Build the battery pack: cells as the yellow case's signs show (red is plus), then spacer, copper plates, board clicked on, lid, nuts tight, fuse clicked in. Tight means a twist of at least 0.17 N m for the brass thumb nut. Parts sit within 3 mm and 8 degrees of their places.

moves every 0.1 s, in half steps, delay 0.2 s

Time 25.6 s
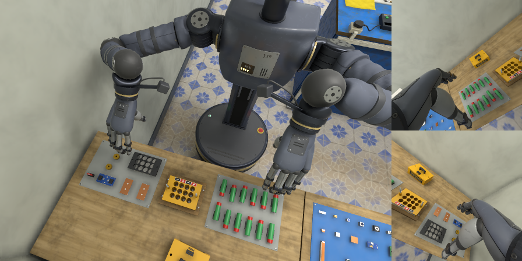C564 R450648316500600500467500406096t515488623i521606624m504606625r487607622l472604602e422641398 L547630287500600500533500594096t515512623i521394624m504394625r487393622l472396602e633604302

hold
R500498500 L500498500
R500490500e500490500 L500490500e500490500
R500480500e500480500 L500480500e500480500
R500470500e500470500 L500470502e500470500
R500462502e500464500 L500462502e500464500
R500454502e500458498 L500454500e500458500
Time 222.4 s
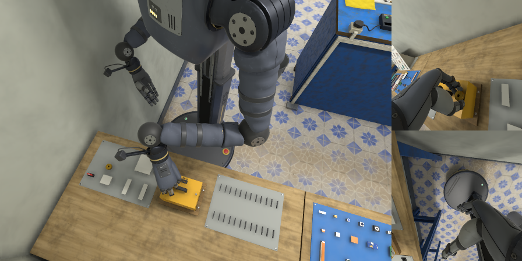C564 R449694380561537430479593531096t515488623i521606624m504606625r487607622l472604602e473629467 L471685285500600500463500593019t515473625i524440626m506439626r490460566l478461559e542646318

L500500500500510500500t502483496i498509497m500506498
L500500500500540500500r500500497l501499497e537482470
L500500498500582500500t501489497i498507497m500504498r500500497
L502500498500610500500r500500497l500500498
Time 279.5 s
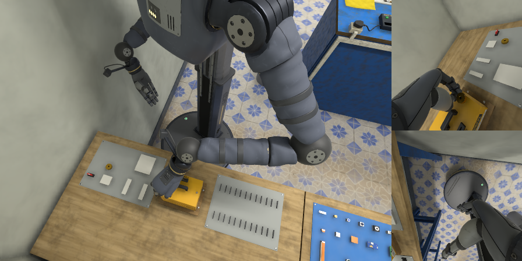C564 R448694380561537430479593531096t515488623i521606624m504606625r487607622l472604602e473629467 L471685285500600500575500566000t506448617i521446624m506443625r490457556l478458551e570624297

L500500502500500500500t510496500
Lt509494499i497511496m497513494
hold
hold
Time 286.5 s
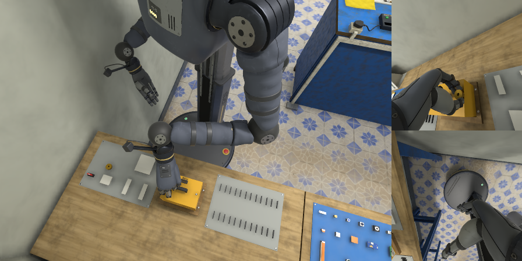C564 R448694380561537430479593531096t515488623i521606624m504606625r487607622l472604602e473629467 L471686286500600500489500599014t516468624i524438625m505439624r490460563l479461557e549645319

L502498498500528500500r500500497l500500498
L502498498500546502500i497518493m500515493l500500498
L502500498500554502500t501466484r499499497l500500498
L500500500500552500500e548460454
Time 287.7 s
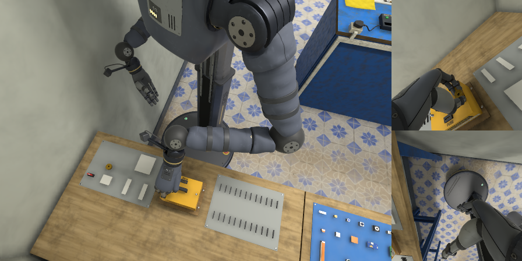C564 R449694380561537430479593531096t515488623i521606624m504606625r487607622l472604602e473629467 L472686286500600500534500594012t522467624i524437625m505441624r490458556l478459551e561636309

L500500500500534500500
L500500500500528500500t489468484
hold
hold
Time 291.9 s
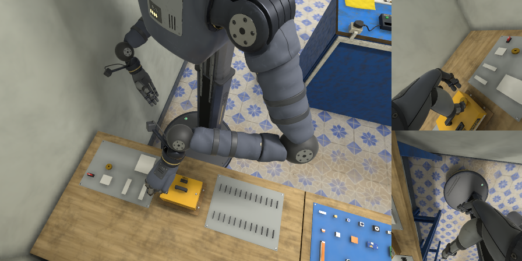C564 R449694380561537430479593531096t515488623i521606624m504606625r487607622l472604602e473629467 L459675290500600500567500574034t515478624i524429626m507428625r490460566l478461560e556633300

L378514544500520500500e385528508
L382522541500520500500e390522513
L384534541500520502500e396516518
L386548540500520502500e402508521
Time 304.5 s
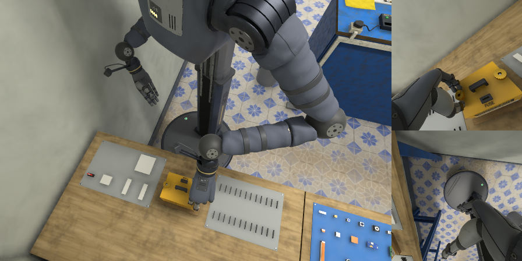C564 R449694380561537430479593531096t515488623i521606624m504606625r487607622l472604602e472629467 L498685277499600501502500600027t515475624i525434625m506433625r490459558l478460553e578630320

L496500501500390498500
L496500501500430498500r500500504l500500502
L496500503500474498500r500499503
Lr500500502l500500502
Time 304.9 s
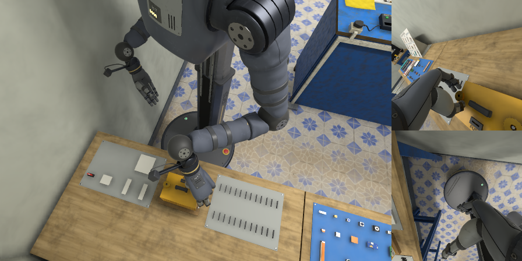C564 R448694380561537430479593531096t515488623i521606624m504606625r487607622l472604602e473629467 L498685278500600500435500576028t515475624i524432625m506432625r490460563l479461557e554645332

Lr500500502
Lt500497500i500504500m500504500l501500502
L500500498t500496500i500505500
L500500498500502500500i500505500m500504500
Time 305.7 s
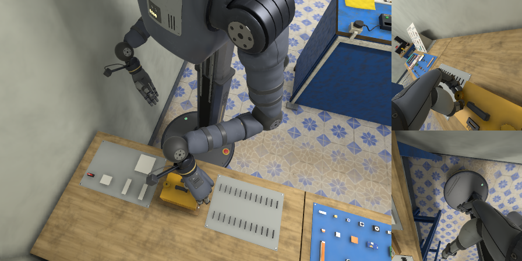C564 R449694380561537430479593531096t515488623i521606624m504606625r487607622l472604602e473629467 L498685277500600500436500576020t515473624i524439626m506438625r490460566l479461560e554645331

L500500502500508500500t501489498i499503499m500502499r500500498l500500498
L498500502500518502500t501484496i499505498m499504498r500500497
L500500500500554502500i499506498m499505498r500500497l500500497e566468473
L502500498500592500500t501486496i499508497m500507497r500500497
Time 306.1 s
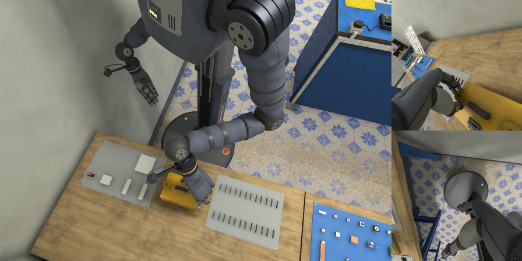C564 R448694380561537430479593531096t515488623i521606624m504606625r487607622l472604602e473629467 L498685278500600500441500581017t515471624i524439626m506439625r490460565l479461558e557645331

L502500498500612500500r500500497l501499498e625410431
L502500498500616500500r500500497l501499498
L500500500500616502500i498507498r500500497l500499498
L500500500500618502500e571356391
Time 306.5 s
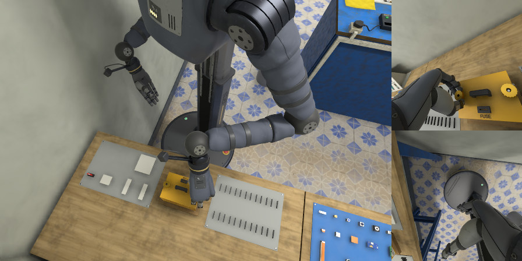C564 R449694380561537430479593531096t515488623i521606624m504606625r487607622l472604602e473629467 L498685277501600500511500599016t517471624i524440625m507440624r490460561l479460555e580628318

L500500500500618502500t498486496m499505498r500499497l500500498
L500500500502610500500
L502500500500568500500l500499498
L504498497500526502500r499499499
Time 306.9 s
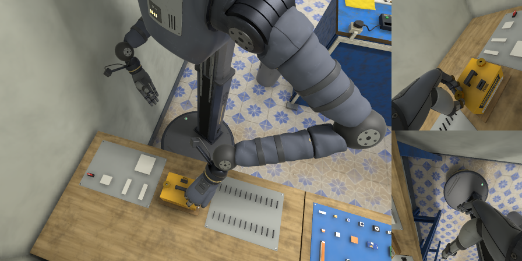C564 R449694380561537430479593531096t515488623i521606624m504606625r487607622l472604602e473629467 L497685278501600500581499558016t516470624i524440625m506439625r490459558l479459553e589600295

hold
hold
L502500498500492500500t499490497i499506498m500505498r500499499
L502500498500478500500t500497499i500502499m500502499r500500499
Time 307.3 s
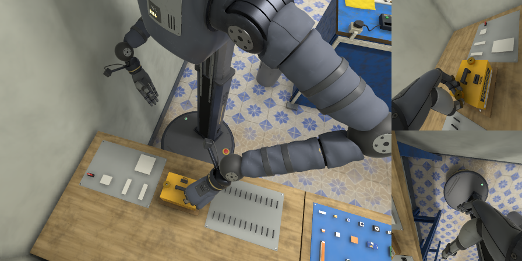C564 R448694380561537430479593531096t515488623i521606624m504606625r487607622l472604602e473629467 L498685278500600500588500548016t516470624i524439626m506439625r490458557l478458552e588596292

L500500498500442500500t500501500i500499500m500499500r500501500
L500500498500404500500t500502500i500498500m500498500e495610589
L502500498500386498500t500502500i500496500m500497500r500500501
L500500498498382498500t500503500i500496500m500496500
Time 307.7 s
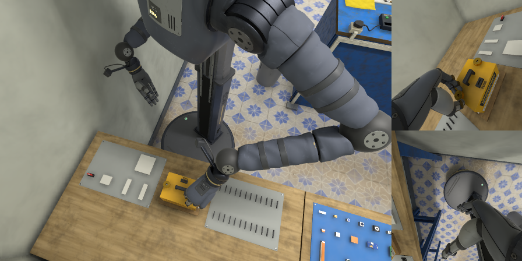C564 R449694380561537430479593531096t515488623i521606624m504606625r487607622l472604602e473629467 L498685278499600501562500578020t516472624i524437626m506438625r490459557l478458551e589608303

L498500500498382498500e406634604
L498500500500382498500t500501500i500498500m500497500l500500501
L498500500500382500500i499497500m500498500r500501504l501502502
L496500501500390500500l500501503e367576550
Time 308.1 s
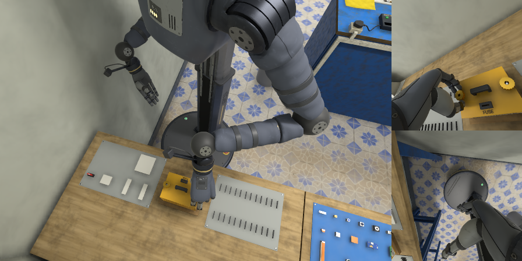C564 R449694380561537430479593531096t515488623i521606624m504606625r487607622l472604602e473629467 L498685277500600500481500598026t515475624i524433626m506433625r490459557l478458552e572636325

L496500503500430498500i500499500r500501504
L496500501502474498500r500499503l500500502
Lm501499500r500499503
Lr500500502l500500502
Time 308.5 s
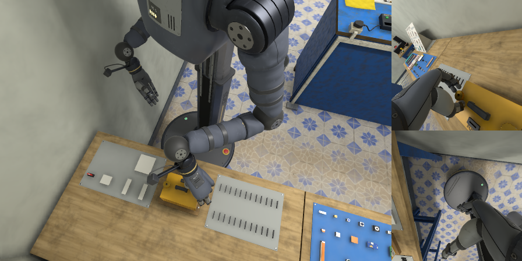C564 R448694380561537430479593531096t515488623i521606624m504606625r487607622l472604602e473629467 L498685278500600500434499575028t515475624i524431626m506432625r490459563l478460555e554646332

Lt500497500i500505499m500504500r500501503l501501504
Lt500496500i500506499
L498500498498502500500i500505500m500505500
L500500498498504500500t500497500i500504500m500505500
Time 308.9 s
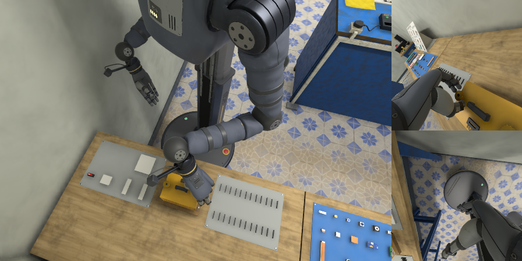C564 R449694380561537430479593531096t515488623i521606624m504606625r487607622l472604602e473629467 L498685278500600501434499575023t515473624i524435625m506435625r490460566l479461559e554646332

Lt500502500i500504500m500505500
L502498500500504500500i500505500m500505500
L500500500500504500500t500501500i500502500m500499500
L498500500500506500500t500492499m500502499r500500499
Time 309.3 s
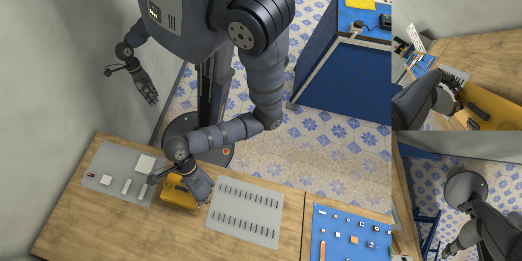C564 R449694380561537430479593531096t515488623i521606624m504606625r487607622l472604602e473629467 L498685277500600500436500577019t515474624i524440625m506439626r490460566l479461559e555645331

L498500500500516500500t501487497i499503498m500505497r500500497l500500498
L500500500500554500500t501487497i498505498m500506497
L502500498500594500500t501488497i498506498m500507497r500500497l501500497e611438452
L502500500500612500500t500487497i499507498r500500497
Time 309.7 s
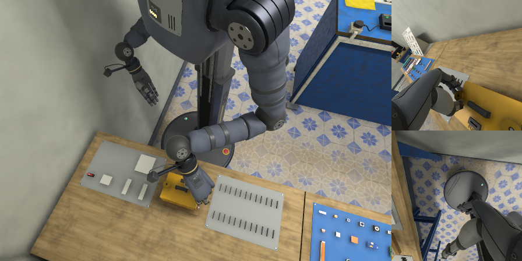C564 R448694380562537430479593531096t515488623i521606624m504606625r487607622l472604602e473629467 L497685277500600500460500592016t516471624i523440625m506440625r490460563l479461558e561643330

L502500500500616500500t500486497m499507498r500500497l501500498e618386416
L500500500500618500500t499486496r500500497l500500498
L500500500502618500500r500500497l500500498
L500500500502616502500t498486496m500506497l500500498
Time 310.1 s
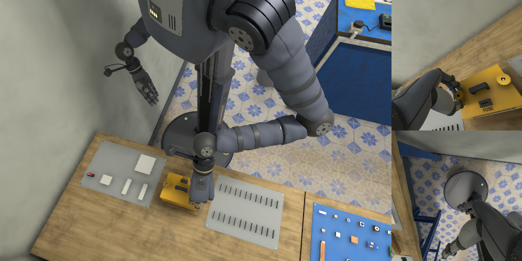C564 R449694380561537430479593531096t515488623i521606624m504606625r487607622l472604602e473629467 L497685277501600499532500595016t517471624i524440625m506441625r490460560l479461555e584621313

L502500502502608502500
L504500499500570502500r500499498l500499498
hold
hold
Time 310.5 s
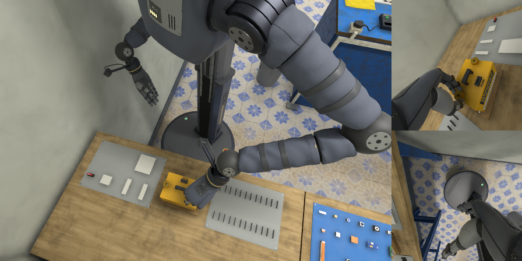C564 R449694380561537430479593531096t515488623i521606624m504606625r487607622l472604602e473629467 L497685278500600500587500550016t516471624i524440625m506440625r491460558l479460553e589597294

Lr499499499l500499499
Lt499491497i499506498m500506498
L502500498500492500500t500497499i499502499m500502499r500499500
L502500500500478500500t500501500i500499500m500499500r501501501l500501501
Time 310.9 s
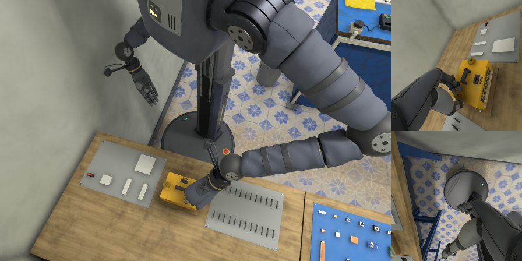C564 R449694380561537430479593531096t515488623i521606624m504606625r487607622l472604602e473629467 L497685278500600500587500549016t516470624i524440625m506440625r490459556l478459551e589597293

L502500500500442498500t500502500i500498500m500498500e505558548
L500500498500406498500t500503500i500497500m500497500
L500500498500386500500t500504500i500496500m500497500
L500498500500382500500t500504500i500494500m500494500r499500503l500500502e438640614
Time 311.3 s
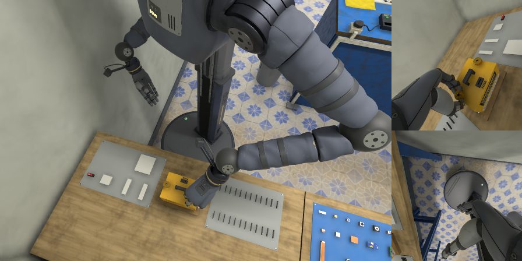C564 R449694380561537430479593531096t515488623i521606624m504606625r487607622l472604602e473629467 L498685277500600500562500578021t516473624i524437625m506437626r491460557l478460552e589609303

L498498500498382500500t499501500m500496500r499501504l500500503
L498500500500382498500i499498500r499500506e382618586
L498502500500382498500r500499504l501502503
L496500501500390498500t500499500r500499503l501502503
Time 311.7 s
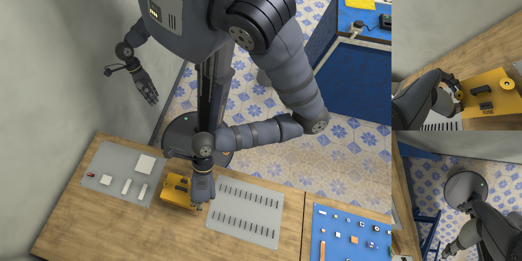C564 R449694380561537430479593531096t515488623i521606624m504606625r487607622l472604602e473629467 L498685277499600500481500598029t515476624i524431625m506432626r490461562l478460555e572636325

L496500503500430498500r500500502l501501503e411540525
Lr500500502
L500500498
Ll500499501
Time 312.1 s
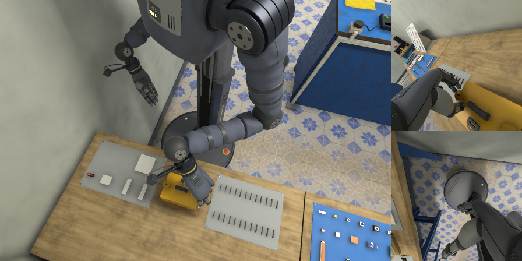C564 R448694380561537430479593531096t515488623i521606624m504606625r487607622l472604602e473629467 L498685278500600500434500575028t515475624i523431625m506432626r490460565l479462558e554646332

hold
hold
hold
L498500500
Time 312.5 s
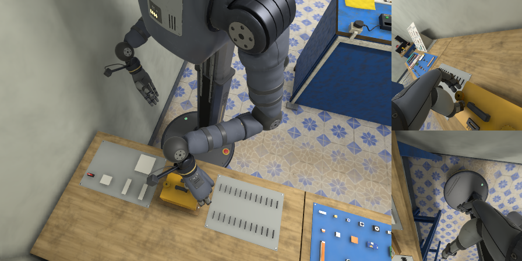C564 R449694380561537430479593531096t515488623i521606624m504606625r487607622l472604602e473629467 L498685277500600500435500576028t515475624i523431625m506432626r490460566l479461559e554646332

hold
hold
hold
Lt500496500i500504500m500505500
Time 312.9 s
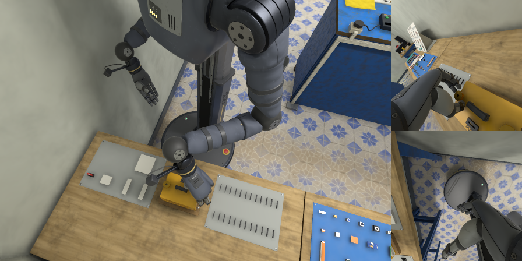C564 R449694380561537430479593531096t515488623i521606624m504606625r487607622l472604602e473629467 L497685277500600500435500576028t515475624i523431625m506432626r490460566l479461559e553646332

Li500505500m500506500
L500500500500502500500t500496500i500505500m500506500
L500500498500504500500t500501500i500505500m500506500
L500500498500504500500i500505500m500501499
L500500500500504502500i500506500
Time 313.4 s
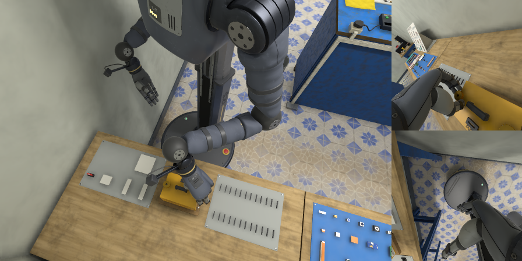C564 R449694380561537430479593531096t515488623i521606624m504606625r487607622l472604602e473629467 L497685278500600500435500576020t515472624i524437625m506437626r490460566l479461559e554646332

L500500500500508502500i500504500
L500500500500518500500t500495499i499502499m500504499
L500500500500554500500t501490498i499504498m500506499r500500497l500500498
L500500500500592500500t501487497i499506497m500507498e607440455
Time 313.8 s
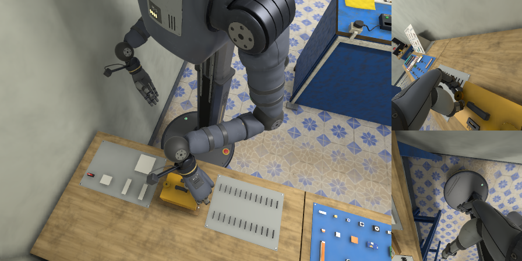C564 R449694380561537430479593531096t515488623i521606624m504606625r487607622l472604602e473629467 L497685277500600500439500580019t515474624i524441626m506438625r490460566l479461559e556645331

L500500502500612500500t500490498i499504498m500505498r500500497l501500497
L500500500500616500500t500489497i499505498m500505498r500500497e618390416
L500500500500616500500t499488497i499506498m500506498r500500497l501499498
L500500500500616502500t499487496i499507498r500500497l500500498
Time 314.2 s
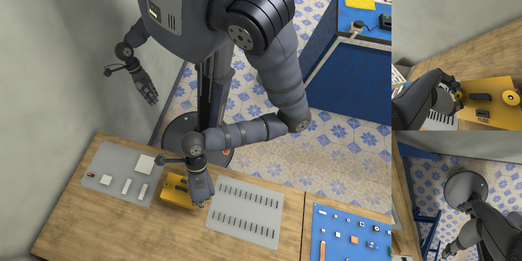C564 R449694380561537430479593531096t515488623i521606624m504606625r487607622l472604602e473629467 L497685277500600500501500600016t516472624i523440625m506440625r490460563l479461556e579628318

L500500500502616502500t498487496r500500497l500500498
L502500500502608502500m500507497l500500498
L502498498500568502500r500499498l500499498
L502498498500526502500
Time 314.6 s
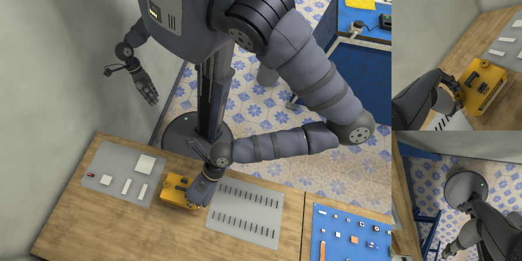C564 R449694380561537430479593531096t515488623i521606624m504606625r487607622l472604602e473629467 L497685278501600500576499565016t516471624i524440625m506440625r490460559l479460554e589601296

hold
Lt498490497i499505498m499506497r500499499l500499499
L502500498500498500500t498494499i499503499m500504499
L502500498500492500500t499498500i500501500m500502500
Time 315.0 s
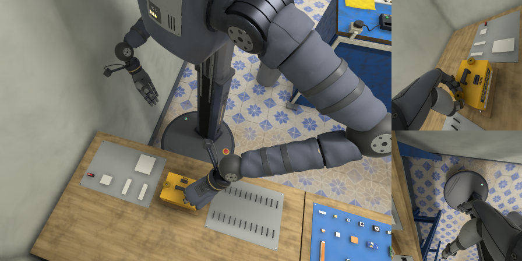C564 R449694380561537430479593531096t515488623i521606624m504606625r487607622l472604602e473629467 L497685278500600500588500548016t516471624i524440625m506440625r490459557l478459552e588597293

L502500500500480500500t500501500i500499500m500499500r500501501l500501501e503516514
L500500500500442498500t500502500i500498500m500498500
L500500498500404498500t500503500i500497500m500497500
L502500500500386500500t500504500i500496500m500496500e469638614
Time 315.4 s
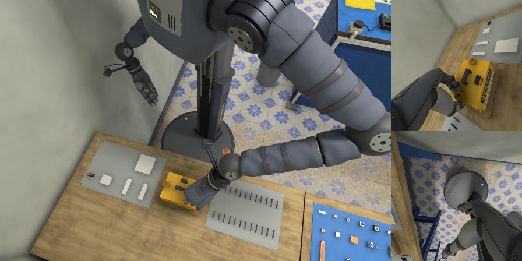C564 R449694380561537430479593531096t515488623i521606624m504606625r487607622l472604602e473629467 L497685277500600500581500558019t516473624i524439626m506438626r490459558l478459552e589603298

L500498500498382500500i500494500m500494500r500500503l500500502
L498498500498382498500t499500500r500500504e404632604
L498500500500382498500r500501503l501501505
L498500500500382498500r500500502e365596569
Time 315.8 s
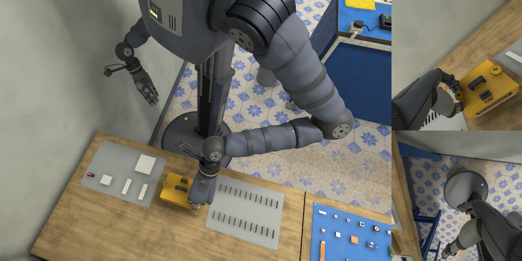C564 R449694380561537430479593531096t515488623i521606624m504606625r487607622l472604602e473629467 L498685277499600500503500600029t516477624i524432626m506432626r491460561l478460554e578631321

L496500503500390500500t500499500r500500502l501501504
L496500503500430500500r500500502l500500502
L498500502502472498500r500500502
L500500500r500500502
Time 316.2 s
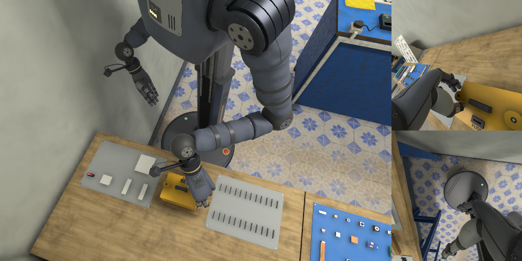C564 R448694380561537430479593531096t515488623i521606624m504606625r487607622l472604602e473629467 L497685278499600500438499579029t515475624i524432626m506431626r491460563l479461559e554646333

L500500498500500500500
Lt500496500i500505500m500505500
Lt500495500i500506500m500506500
L500500500500502500500i500506500m500506500
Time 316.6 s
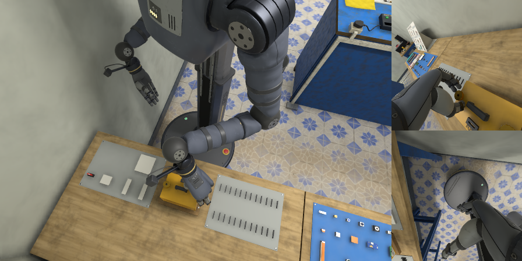C564 R449694380561537430479593531096t515488623i521606624m504606625r487607622l472604602e473629467 L498685277500600500434500575028t515475624i524432626m506431626r491460565l479461559e553646333

L500500500500504500500t500501500i500506500m500506500
Li500506500m500506500
L500500500500504500500m500501499
L498500500500504500500t500492499i499502499m500503498
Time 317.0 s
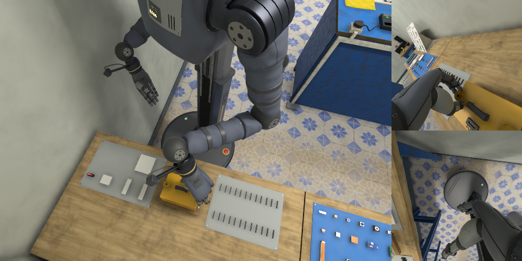C564 R449694380561537430479593531096t515488623i521606624m504606625r487607622l472604602e473629467 L497685277500600500435500576019t515473625i524439626m506438626r491460565l479461559e553646333

L498500502500508500500t501486497i499503498m500505497r499499498l500500498
L498500502500518500500i499504498r500500497l501500497
L500500500500554500500t501490497i499505498r500500497e568468475
L502500498500592500500i499506498m499507497r500500497l501499498
